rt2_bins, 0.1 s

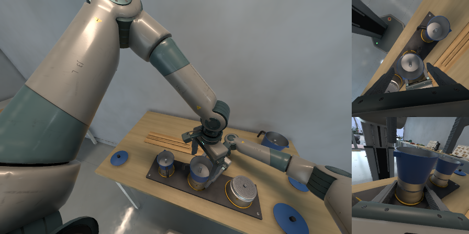R 420 -17 45, -75 57 -34, 60 80 0, 88. L 419 -17 175, 0 0 -100, 75 66 0, 112. Base. Camera 139 22 641, 75 21 -63, 26 -96 0

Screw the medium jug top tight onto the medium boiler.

0 128 128 128 128 128 128 99 128 128 128 128 128 171 32 128 128 128
